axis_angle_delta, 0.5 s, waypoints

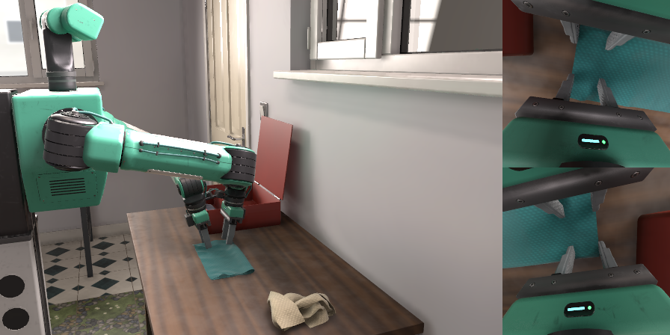R 527 80 18, -21 -2 -98, 0 100 -2, 47. L 451 77 18, 21 -1 -98, 0 -100 1, 47. Base. Camera 130 -1332 618, 32 92 -23, 94 -33 -2

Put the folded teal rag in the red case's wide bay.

right position: 0.0 0.0 -0.3; rotation: -1.00 0.09 0.02 0.5; gripper: 4.7
left position: 0.0 0.0 -0.3
base: 0.0 0.0 0.0
